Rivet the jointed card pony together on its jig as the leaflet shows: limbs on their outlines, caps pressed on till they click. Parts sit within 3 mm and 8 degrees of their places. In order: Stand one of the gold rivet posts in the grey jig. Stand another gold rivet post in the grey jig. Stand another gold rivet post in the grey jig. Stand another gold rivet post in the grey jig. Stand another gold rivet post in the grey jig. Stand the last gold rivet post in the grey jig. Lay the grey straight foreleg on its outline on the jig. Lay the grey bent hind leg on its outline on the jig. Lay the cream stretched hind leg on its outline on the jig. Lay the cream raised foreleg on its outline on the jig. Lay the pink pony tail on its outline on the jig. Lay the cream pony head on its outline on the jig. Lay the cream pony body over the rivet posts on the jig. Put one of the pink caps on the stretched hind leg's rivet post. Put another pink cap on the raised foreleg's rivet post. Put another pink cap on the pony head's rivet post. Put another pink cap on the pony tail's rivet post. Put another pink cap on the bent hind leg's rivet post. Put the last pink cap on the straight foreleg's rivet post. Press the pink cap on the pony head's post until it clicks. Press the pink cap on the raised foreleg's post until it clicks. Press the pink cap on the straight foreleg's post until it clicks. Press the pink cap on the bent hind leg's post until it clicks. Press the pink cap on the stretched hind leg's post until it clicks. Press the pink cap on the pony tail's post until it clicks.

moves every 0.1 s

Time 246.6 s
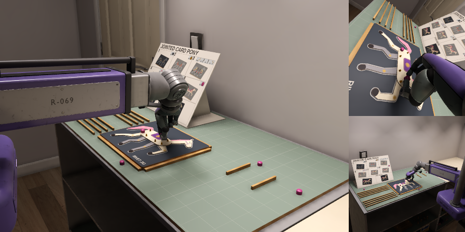C519 R492601489501600500481500598000t518535604i519560604m507532571r492528565l483531557e481549446

R499500499
hold
hold
R500503498500500501500
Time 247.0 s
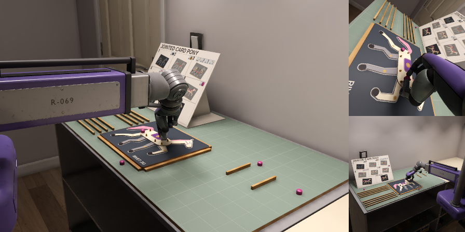C519 R492601490500600500481500598000t518535604i519560604m507532571r492528565l483531557e481549447

R500507498
R500510498
R500509499
R500507499
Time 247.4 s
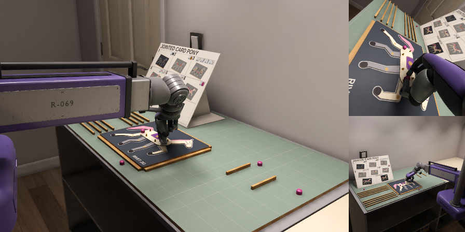C519 R492605489500600500481500598000t518535604i519560604m507532571r492528565l483531557e482552446

R500505499
R500503499t501504497m500500499r500501498
hold
hold
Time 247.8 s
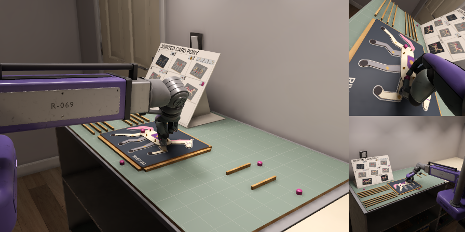C519 R492606489500600500481500598000t518536603i519560604m507532570r492529565l483531556e482553447

hold
R500500498t501509495i502490495m500501502l500500503
R500501498t501510495r500501500l500500502
Rt500503498i500497498m500500501r500501500l500500501
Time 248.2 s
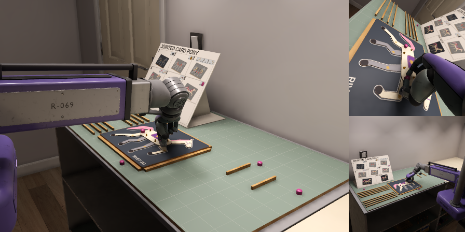C519 R492607489500600500481500598000t518536603i520559604m507533572r492529565l483531558e482553446

R499500499t500499500i499501500m500499499r500500499l500500499
Ri499501500r500499499
Rt500498500i500501500
Ri500501500
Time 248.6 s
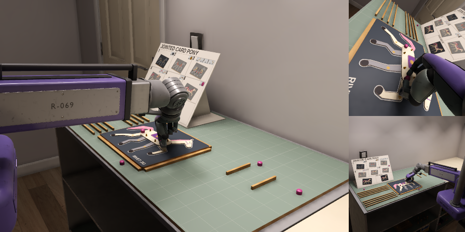C519 R491607489500600500481500598000t518534604i518562604m507532571r492529565l483531557e481554446

Rt500497500i500503500
Rt500495500i499504500
Rt500496500m500501504r500500503l501500503
Rm500502509r500499505l500500504
